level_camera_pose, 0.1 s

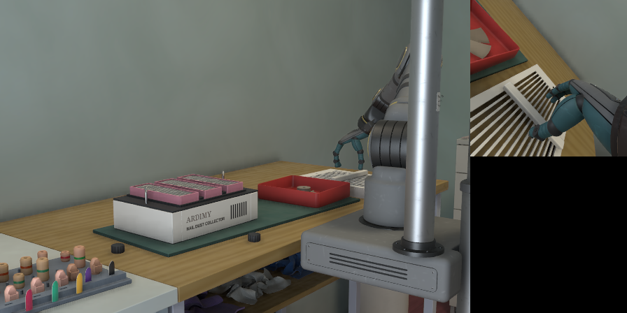R 328 317 1851, 0 100 -1, -77 0 63, 62, tips 12 2 105, 18 76 105, 3 76 105. Base. Camera 385, 0 15 99, 100 1 0
R582579713500600499423500563062t500500500i500500500m500500500 B500500500

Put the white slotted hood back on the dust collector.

R583583712500600499427500568041t500512500i500488500m500488500
